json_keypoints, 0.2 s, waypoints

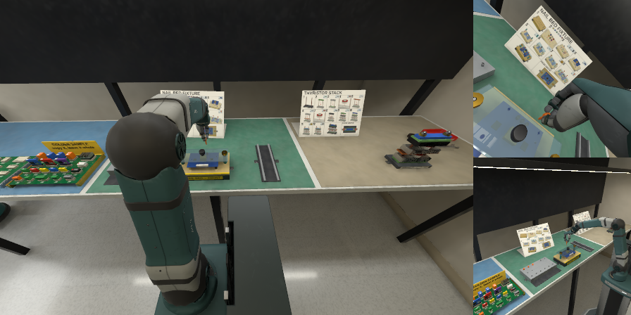R 77 -549 192, 0 -1 -100, 0 -100 1, 5, tips 15 35 124, 21 56 125, 4 54 125. Base. Head -92 43. Camera -63 90 648, -2 -73 -68, -100 3 0
{"arm": {"points": [76.9, -548.8, 311.9, 77.5, -537.0, 191.8, 77.4, -561.9, 192.0], "thumb": [14.9, 34.9, 124.5], "index": [20.7, 55.6, 124.7], "middle": [3.6, 54.0, 125.5]}, "base": [0.0, 0.0, 0.000], "head": [-1.599, 0.752]}

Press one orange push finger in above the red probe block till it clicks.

{"arm": {"points": [47.9, -543.4, 295.8, 47.6, -533.5, 175.8, 47.3, -553.5, 175.8], "thumb": [14.6, 42.3, 122.4], "index": [21.1, 52.2, 124.2], "middle": [3.9, 50.8, 124.0]}, "base": [-0.2, 0.0, -0.001]}
